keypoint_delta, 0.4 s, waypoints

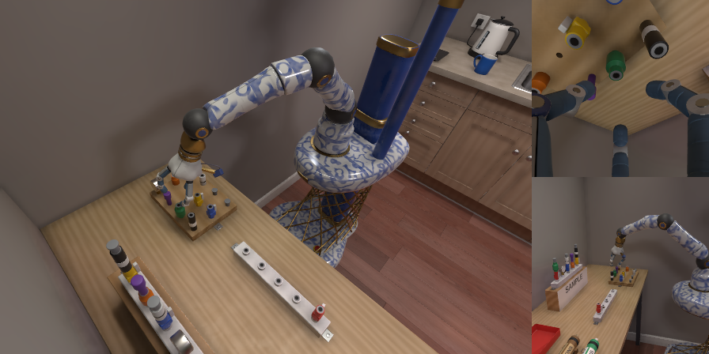R -215 641 552, -32 95 -6, -44 -21 -87, 62, tips 0 -39 147, 34 20 147, -33 19 147. Base. Camera 1587, 5 71 70, 100 -7 0

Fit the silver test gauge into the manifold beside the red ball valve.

R396507576506499499482496527t500500500i500500500m500500500 B500500500
